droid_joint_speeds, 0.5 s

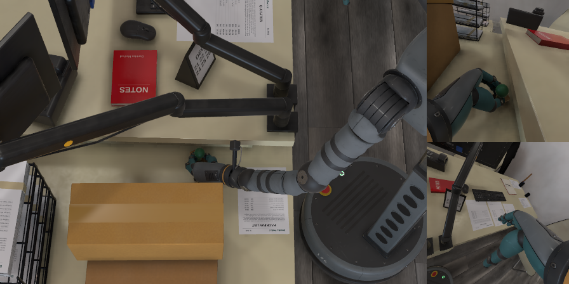R joints 122 21 -85 114 -93 95 -88, 383 7 562, 0 0 -100, 100 0 0, 96, tips 15 -12 123, 21 106 124, 4 106 125, -13 107 122, -28 104 102. L joints 4 33 -24 41 54 15 58, 429 408 47, 64 -35 -69, -48 -88 -1, 10, tips 15 -33 125, 24 -57 125, 6 -59 126, -10 -41 58, -22 -40 53. Torso joints 764. Camera -185 958 2008, 29 -29 -91, -69 -73 1

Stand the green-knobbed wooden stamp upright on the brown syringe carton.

[0.00, 0.00, 0.00, 0.00, 0.00, 0.00, 0.00, 0.00, 0.000, 0.000, 0.000, 0.000, 0.000, 0.000, 0.000, 0.000, 0.000, 0.000, 0.000, 0.000, 0.000, 0.000, 0.000, -0.68, 0.13, 0.70, 0.88, 0.02, -0.55, -0.47, 1.00, 0.000, 0.000, 0.000, 0.000, 0.000, 0.000, 0.000, 0.000, 0.000, 0.000, 0.000, 0.000, 0.000, 0.000, 0.000, 0.000]
